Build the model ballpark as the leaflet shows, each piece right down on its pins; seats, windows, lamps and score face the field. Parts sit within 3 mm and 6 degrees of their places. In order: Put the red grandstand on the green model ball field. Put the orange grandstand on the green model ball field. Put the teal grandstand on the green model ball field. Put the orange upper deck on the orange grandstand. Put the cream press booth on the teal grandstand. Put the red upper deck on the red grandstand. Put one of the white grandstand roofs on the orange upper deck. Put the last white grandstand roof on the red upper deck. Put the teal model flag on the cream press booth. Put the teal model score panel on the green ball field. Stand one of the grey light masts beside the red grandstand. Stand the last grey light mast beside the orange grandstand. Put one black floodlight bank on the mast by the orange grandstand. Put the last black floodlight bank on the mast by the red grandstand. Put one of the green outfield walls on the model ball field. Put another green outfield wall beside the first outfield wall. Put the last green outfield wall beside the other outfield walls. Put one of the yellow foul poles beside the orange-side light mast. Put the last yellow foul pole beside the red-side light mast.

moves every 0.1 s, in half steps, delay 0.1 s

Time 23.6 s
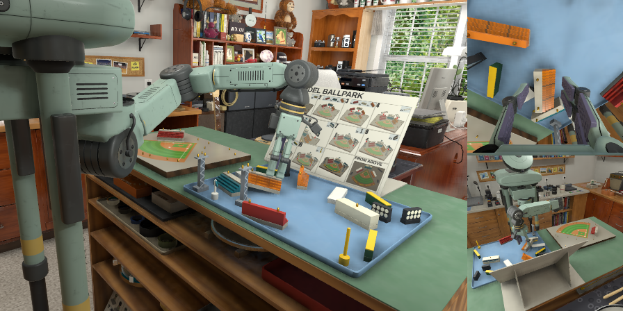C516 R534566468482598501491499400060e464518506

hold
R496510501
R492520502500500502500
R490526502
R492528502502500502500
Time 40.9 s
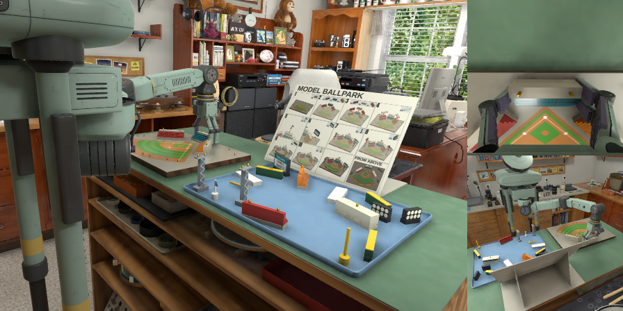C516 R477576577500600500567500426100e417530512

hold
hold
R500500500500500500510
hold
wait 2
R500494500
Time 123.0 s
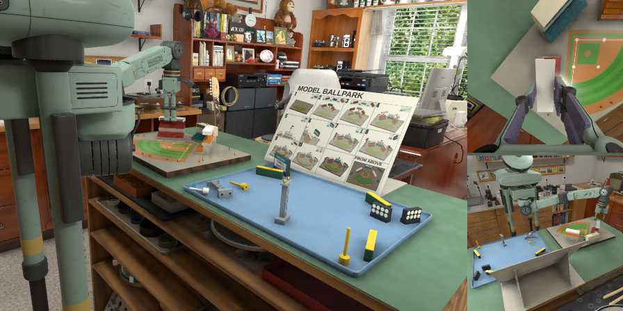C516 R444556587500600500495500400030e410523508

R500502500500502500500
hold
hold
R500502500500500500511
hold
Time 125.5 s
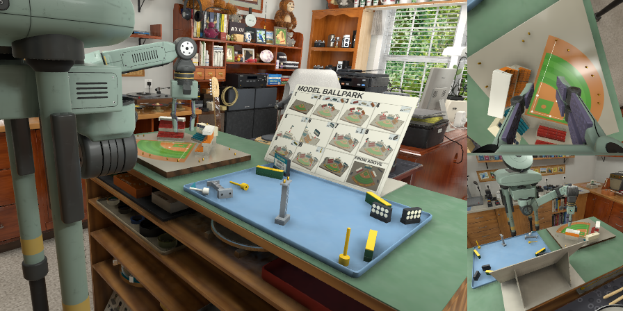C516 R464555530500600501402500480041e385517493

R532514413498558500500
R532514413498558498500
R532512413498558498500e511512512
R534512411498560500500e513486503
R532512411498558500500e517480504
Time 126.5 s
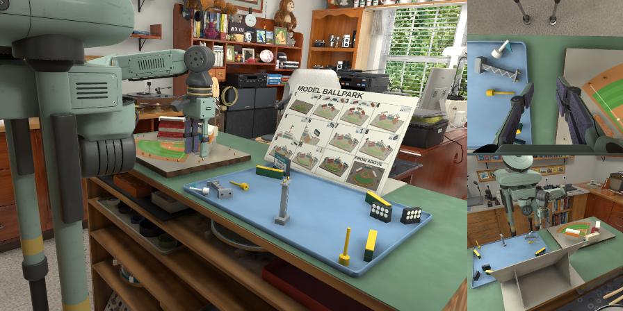C516 R481561484500600501435499576041e394518500

R531516415498558500500
R531518415498556500500
R529520420498552498500
R522522440500540498500
R514522462500526500500
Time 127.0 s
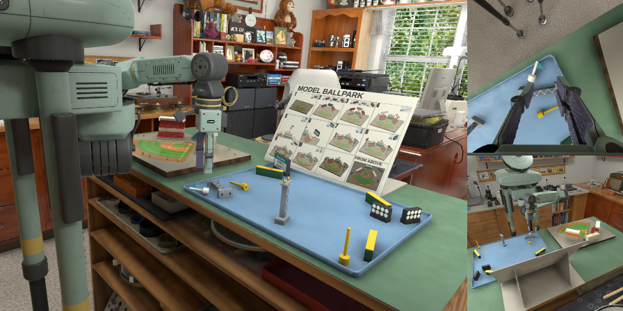C516 R488566462500600500480499598041e412519507

R506516482498512500500
R503508493
hold
hold
R498510498500486500490
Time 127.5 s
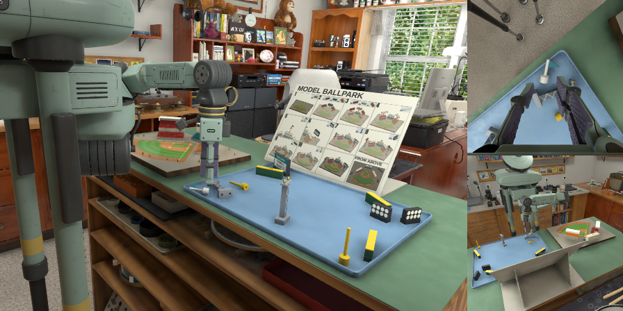C516 R490569456500600500492500600041e418520509

R493520497500474500500e486486491
R493528497500476500500
R496530499500484500500
R498528498
R500522498
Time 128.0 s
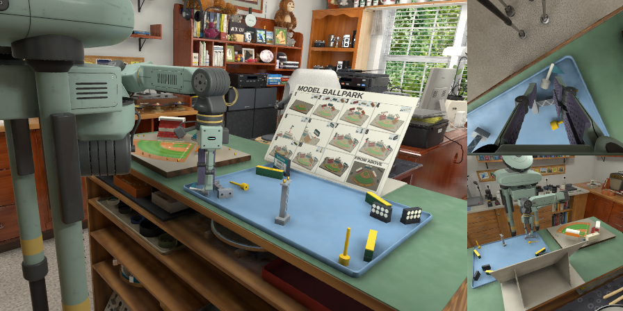C516 R489574456500600500477500597031e416519508

R500514500
R500508500
hold
hold
hold
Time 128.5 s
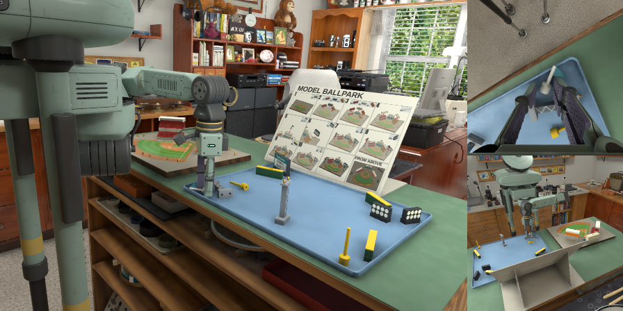C516 R489578456500600500477500597031e416520509

R500500500500500500483
hold
hold
hold
hold
hold
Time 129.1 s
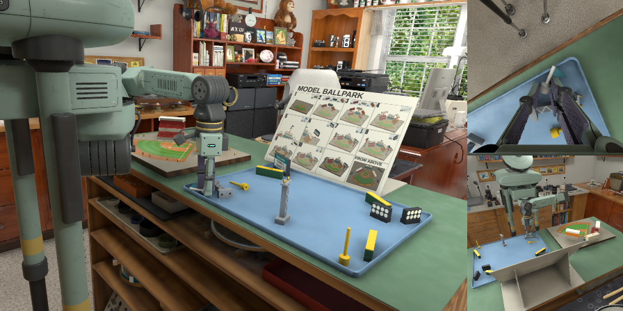C516 R489578456500600500477500597018e416520509

R500500500500500500495
hold
hold
hold
R500486500
R500464500
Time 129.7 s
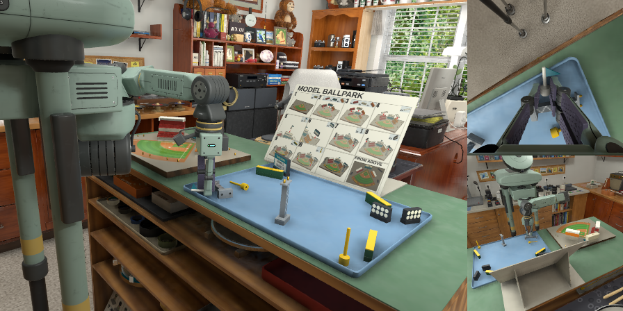C516 R489578456500600500477500597017e416520509

R509456494500490500500
R526466480500474500500
R538478469500460500500e562470501
R543490464500454500500e578496511
R541498464500454498500e575502508
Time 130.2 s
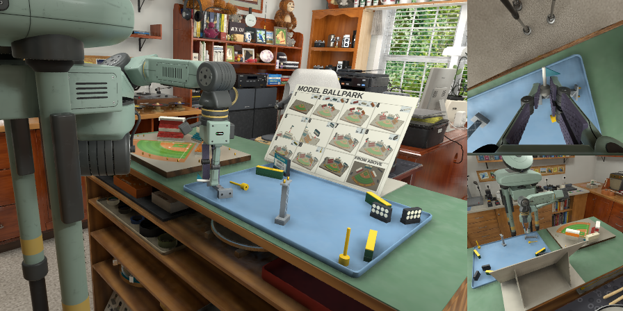C516 R494570452500600500461499592017e423513508

R541500464500454498500e575502504
R541500464500454498500e577508504
R543500464498454500500e578510501
R541504464498454500500e573508496
R540510467500456500500e568508493
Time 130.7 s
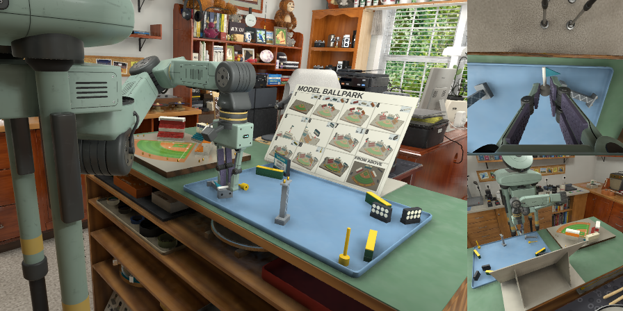C516 R505569443500600500426500568017e444514509

R533520472502464498500e552504493
R519534484500480498500
R507534492500492498500
R502518500
R500506500
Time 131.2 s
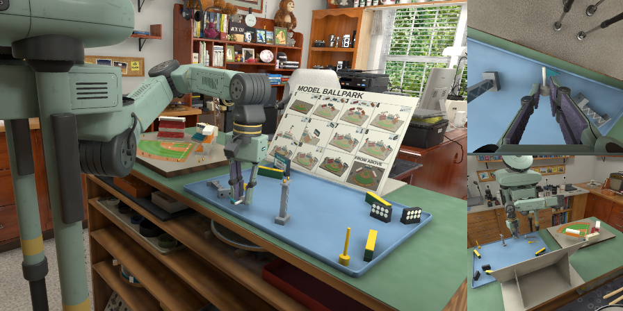C516 R512575437500600500412500547017e456516507

hold
R500500500
hold
hold
R500476500
R499452504500496500500
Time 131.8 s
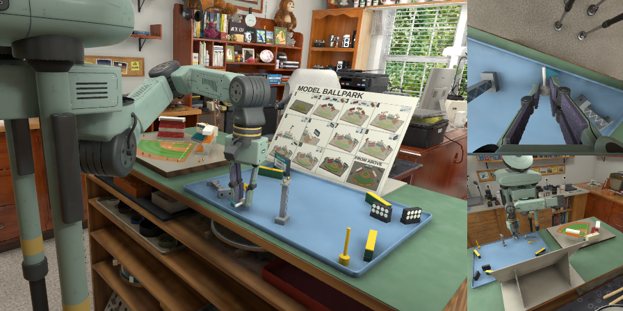C516 R512576437500600500411500547017e456516508

R499454523500480500500
R500468545498462502500
R502484557497452503500
R502494563496448501500
R502498563496446501500e443508511
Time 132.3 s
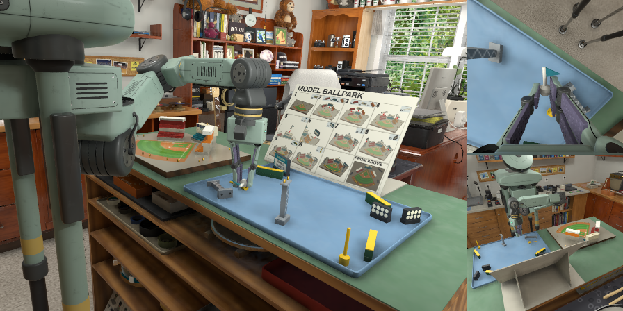C516 R512567446499600498402500520017e447513508

R501498561494448499500e456534516
R502498563494448499500e456534514
R502500563492448500500
R501500561491448498500
R503498561489448496500
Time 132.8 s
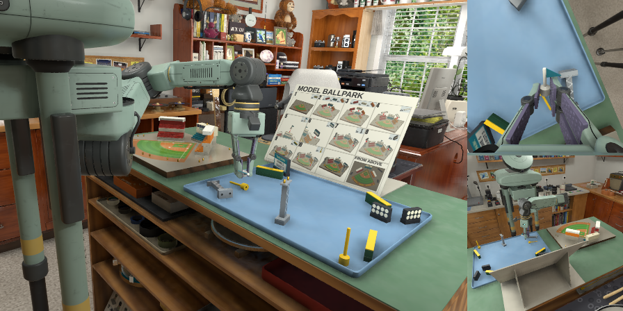C516 R512567462502600492404500473017e434518511

R503498561488448492500
R501500559488448492500
R501500561488448490500
R503498561487450487500
R504498563488448484500
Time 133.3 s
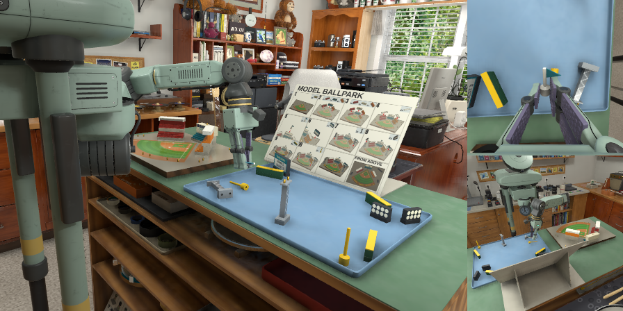C516 R513566480517597483430500429017e416523510

R504498563488448482500
R504498563487448480500
R504498563489448478500
R504498563493448477500
R504496563494448475500
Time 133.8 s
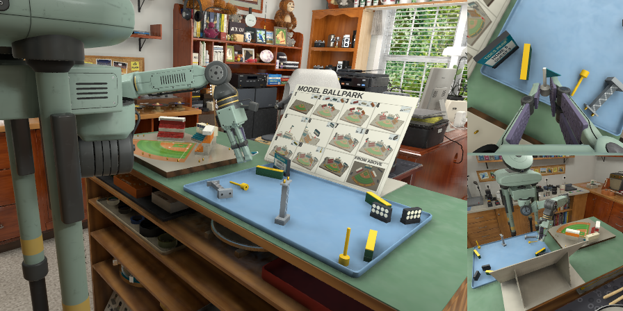C516 R514566495539591486466500406017e404529507

R504496565496448470500
R502498563497448470500
R502498563501448469500
R502496565505448466500
R502496567509446465500
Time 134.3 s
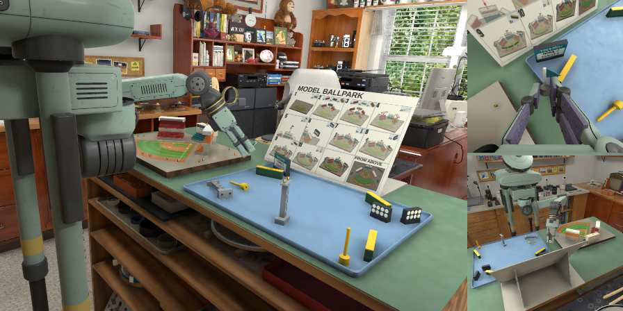C516 R515565512563577508513500401017e389534501

R502496567511446465500
R502498563515448466500e480536492
R500498566519448465500
R502500565523448466500
R503506561526452470500
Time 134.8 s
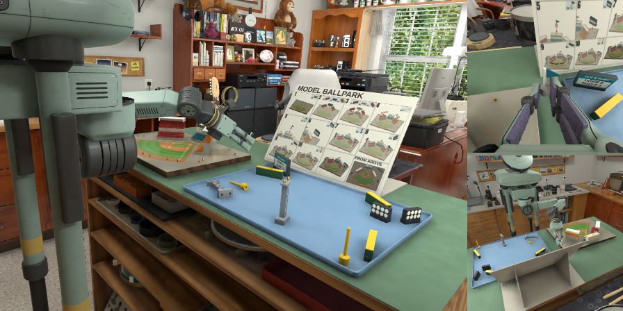C516 R515564529570552548557499418017e382542498

R502522538520466479500
R500534518512482489500
R499528506
hold
R500502500
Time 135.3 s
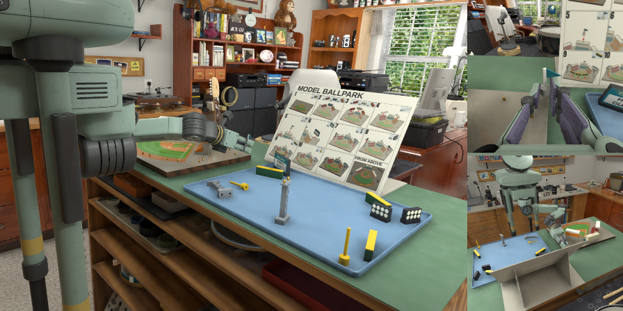C516 R516570537564536567572500431017e387561500

hold
hold
R500504500
R502508500
R502510500
R502512498
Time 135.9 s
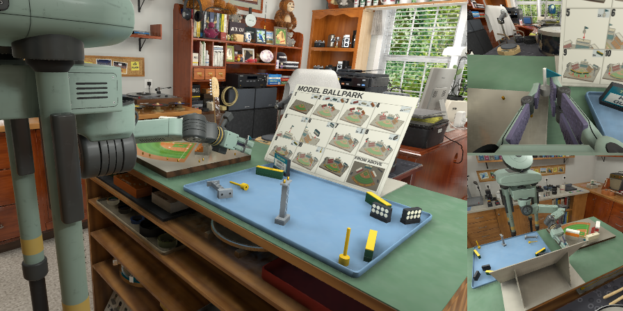C516 R516571536564536567572500431017e387561500

R500512498
R500512500
R500510502e502500500
R500510500
R498508500
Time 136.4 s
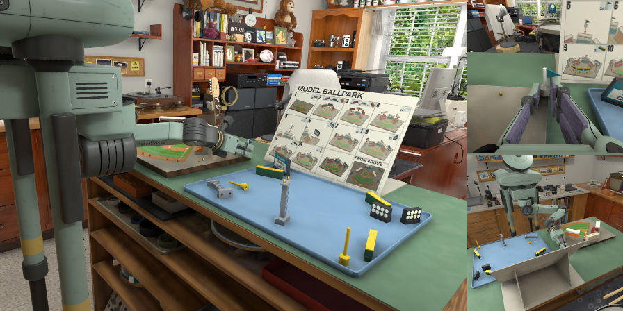C516 R516574536564537567572500431017e387563499

R498506500
hold
R500504500
hold
R500500500
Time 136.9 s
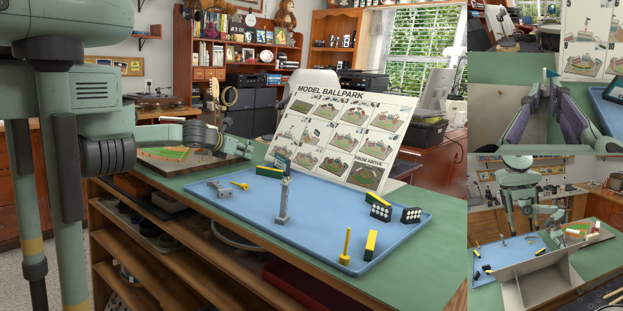C516 R516575536564536567572500431017e387564499

hold
hold
hold
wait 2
R500500500500500500516
hold
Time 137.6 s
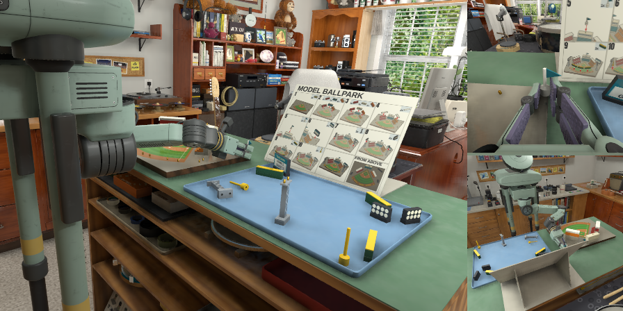C516 R516575536564537567572500431018e387564499

hold
hold
hold
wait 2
R498500498
R497500497
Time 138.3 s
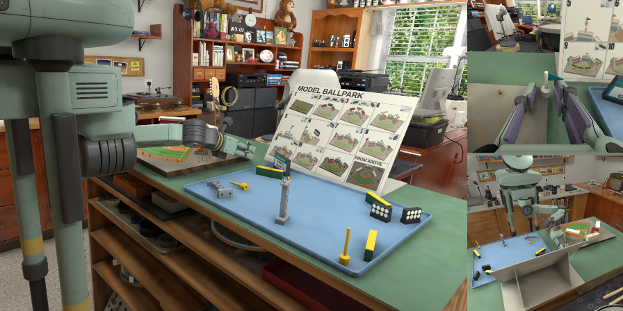C516 R516575536564537567572500431033e387564499

R492496492
R486494485
R481490480
R478486476
R484470481
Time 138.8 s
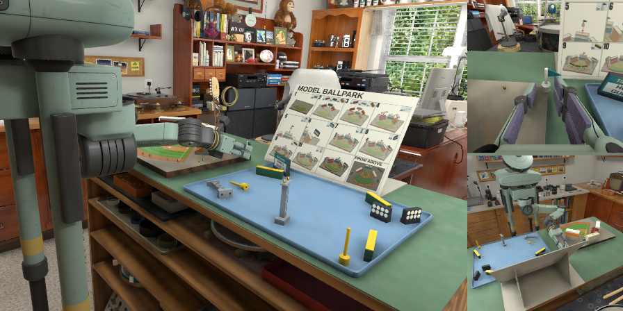C516 R512573533564536567572500431033e384564497

R492454492498498500500e499458506
R500442502490498508500
R504438507480496519500
R506452509468492530500
R510474508459486536500
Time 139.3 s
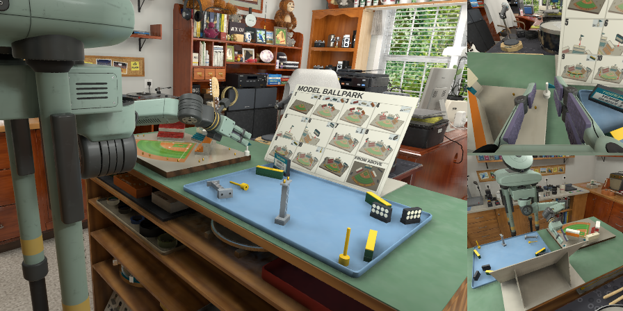C516 R511560532559548565574500433033e385549500

R510488508454478535500
R510492508454472533500
R508492508454464531500
R508492510453460527500
R508492508453454521500
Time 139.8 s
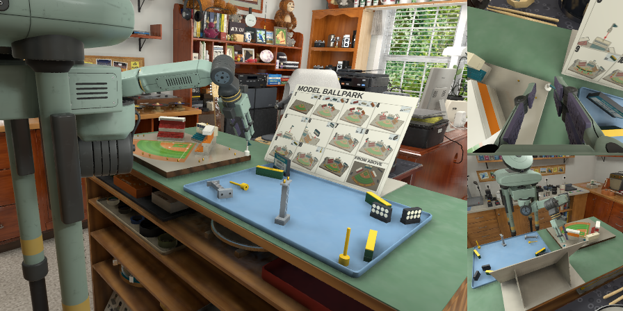C516 R513557534525585546588500453033e407526508

R508492508454450516500
R510490508457444511500
R512490510459438507500
R510494510464434502500
R510500510467430497500
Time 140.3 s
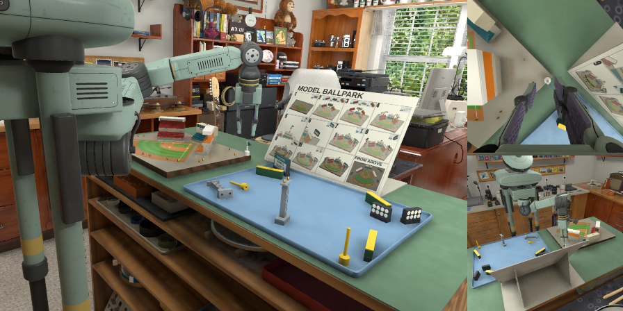C516 R516555537500599514600500501033e429519510

R508514508479446496500
R505530505491470498500
R502526502498486498500
R500514502
hold
